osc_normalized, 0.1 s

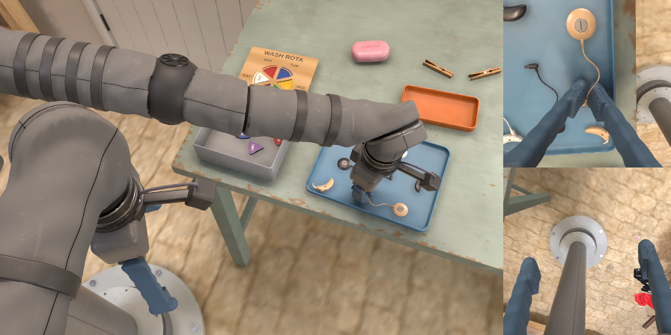R 416 0 300, 0 0 -100, 36 -93 0, 124. L 709 245 18, -7 5 -100, -56 -83 0, 2. Camera 618 -165 858, -14 47 -87, 99 12 -10

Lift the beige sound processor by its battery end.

[0.041, 0.049, -0.034, 0.023, -0.010, -0.118, -0.35, -0.003, -0.001, 0.022, -0.008, -0.006, -0.001, 1.00]
